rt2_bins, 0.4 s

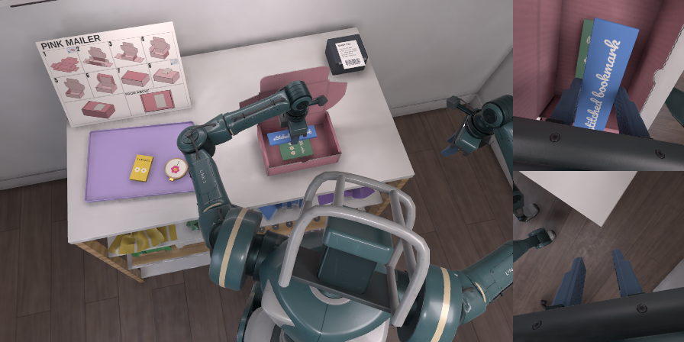R 507 -241 1027, 4 15 -99, 97 -26 0, 35. L 483 189 912, -1 1 -100, -87 -49 0, 41. Base. Camera -143 88 2032, 39 14 -91, 30 -95 -2

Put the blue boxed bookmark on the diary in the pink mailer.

0 128 128 128 128 128 128 175 135 117 81 128 128 128 183 128 128 128
